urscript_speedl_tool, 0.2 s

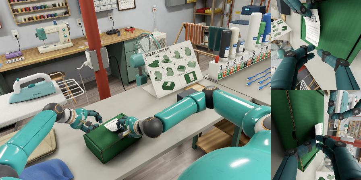R -113 568 669, -57 50 65, -35 -86 37, 0, tips 0 -7 144, 12 7 146, -12 6 146. L -229 551 691, 46 70 55, -45 71 -54, 5, tips 0 12 145, 12 -11 147, -12 -11 147. Base. Camera 674, -5 49 87, 100 9 0

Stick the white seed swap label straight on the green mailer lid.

speedl(in_tool([0.000, 0.000, 0.000, 0.00, 0.00, 0.00]), a=5) # right
rq_move(255) # right
set_thumb([0.000, 0.000, 0.000]) # right
set_index([0.000, 0.000, 0.000]) # right
set_middle([0.000, 0.000, 0.000]) # right
speedl(in_tool([0.081, -0.102, 0.153, 0.00, 0.00, 0.00]), a=5) # left
rq_move(244) # left
set_thumb([0.000, 0.000, 0.000]) # left
set_index([0.000, 0.000, 0.000]) # left
set_middle([0.000, 0.000, 0.000]) # left
set_base([0.000, 0.000, 0.00])
